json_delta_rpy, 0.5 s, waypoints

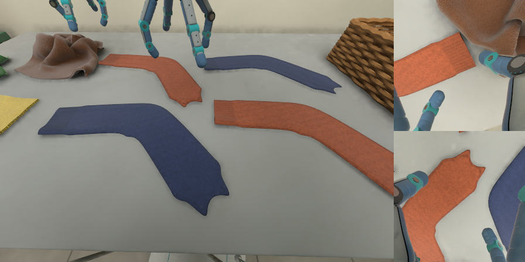R 443 87 112, 0 0 -100, -55 84 0, 90, tips 0 -52 123, 93 0 111, 0 51 123, -93 0 111. L 575 375 109, -1 1 -100, -34 94 1, 59, tips 0 37 123, 95 0 109, 0 -35 123, -95 0 109. Base. Head 9 52. Camera 152 11 224, 61 9 -78, 15 -99 0

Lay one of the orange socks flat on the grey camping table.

{"right": {"position": {"x": 3.0, "y": 4.6, "z": -24.2}, "rotation": {"roll": 0.0, "pitch": 0.1, "yaw": 2.9}, "thumb": {"thumb_x": 0.0, "thumb_y": 0.7, "thumb_z": -0.2}, "index": {"index_x": 3.0, "index_y": 0.0, "index_z": -3.0}, "middle": {"middle_x": 0.0, "middle_y": 0.0, "middle_z": 1.0}, "ring": {"ring_x": -3.0, "ring_y": 0.0, "ring_z": -3.0}}, "left": {"position": {"x": 19.1, "y": -2.5, "z": -22.0}, "rotation": {"roll": -0.2, "pitch": 0.1, "yaw": -16.4}, "grip": 0.45, "thumb": {"thumb_x": 0.0, "thumb_y": -1.5, "thumb_z": 0.3}, "index": {"index_x": 1.6, "index_y": 0.0, "index_z": -0.7}, "middle": {"middle_x": 0.0, "middle_y": 0.3, "middle_z": 0.5}, "ring": {"ring_x": -1.6, "ring_y": 0.0, "ring_z": -0.7}}, "head": {"pan": 0.1, "tilt": 0.0}}
